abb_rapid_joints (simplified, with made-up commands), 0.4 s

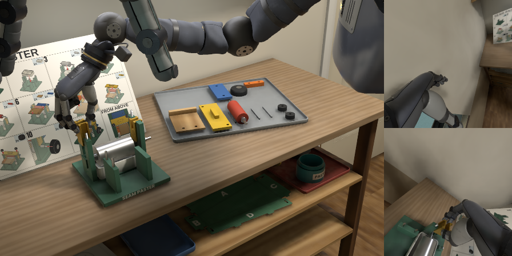R joints 44 17 -34 73 44 -67 -13, 652 -98 155, 0 3 -100, 78 63 2, 14, tips 15 31 124, 24 59 126, 7 61 125, -10 43 56, -22 42 51. L joints 10 83 36 112 88 -101 18, 397 464 514, 0 0 -100, -100 0 0, 96, tips 15 12 123, 21 -106 124, 4 -106 125, -13 -107 122, -28 -104 102. Torso joints 811. Base. Camera 282 738 619, 12 -87 -48, -99 -12 -4
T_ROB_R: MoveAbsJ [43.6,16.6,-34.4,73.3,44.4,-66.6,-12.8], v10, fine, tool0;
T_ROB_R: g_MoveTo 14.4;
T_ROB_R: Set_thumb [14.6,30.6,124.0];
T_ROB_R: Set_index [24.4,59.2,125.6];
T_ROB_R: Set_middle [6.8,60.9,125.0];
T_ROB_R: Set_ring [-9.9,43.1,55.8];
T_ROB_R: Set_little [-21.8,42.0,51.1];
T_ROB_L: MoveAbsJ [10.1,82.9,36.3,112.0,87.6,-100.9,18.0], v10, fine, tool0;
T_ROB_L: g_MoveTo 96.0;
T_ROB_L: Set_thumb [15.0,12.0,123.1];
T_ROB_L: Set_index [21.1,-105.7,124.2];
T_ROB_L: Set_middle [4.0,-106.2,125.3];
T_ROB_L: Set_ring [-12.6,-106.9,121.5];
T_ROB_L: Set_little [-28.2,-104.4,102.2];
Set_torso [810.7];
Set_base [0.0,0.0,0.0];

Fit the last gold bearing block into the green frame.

T_ROB_R: MoveAbsJ [42.8,16.4,-34.6,72.5,44.3,-65.2,-13.4], v30, fine, tool0;
T_ROB_R: g_MoveTo 0.6;
T_ROB_R: Set_thumb [16.8,47.0,118.9];
T_ROB_R: Set_index [22.1,47.7,121.6];
T_ROB_R: Set_middle [6.3,55.9,123.0];
T_ROB_R: Set_ring [-10.0,43.4,55.6];
T_ROB_R: Set_little [-21.4,42.1,51.3];
T_ROB_L: MoveAbsJ [10.1,82.9,36.4,112.0,87.5,-101.0,18.0], v10, fine, tool0;
Set_base [-0.2,0.0,0.0];
